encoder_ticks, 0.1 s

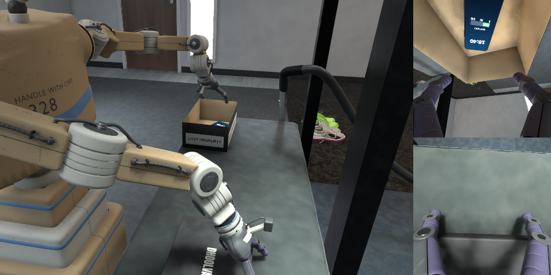R joints 80 -3 -110 37 -41 -19 -139, 627 -119 127, 54 0 -84, 0 -100 1, 126, tips 0 -75 146, 0 74 147. L joints 58 75 -48 85 -83 -47 75, 388 689 263, 18 58 -79, -95 30 0, 100, tips 0 59 146, 0 -58 147. Torso joints 289. Camera 574 -642 719, -15 89 -44, 99 17 2
2962,2014,800,2474,1578,1836,464,126,0,-75,146,0,74,147,2706,2900,1496,3013,1102,1516,2897,100,0,59,146,0,-58,147,289

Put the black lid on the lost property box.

2963,2055,801,2579,1574,1779,504,126,0,-74,146,0,74,147,2706,2900,1496,3013,1102,1516,2897,100,0,60,146,0,-59,147,289
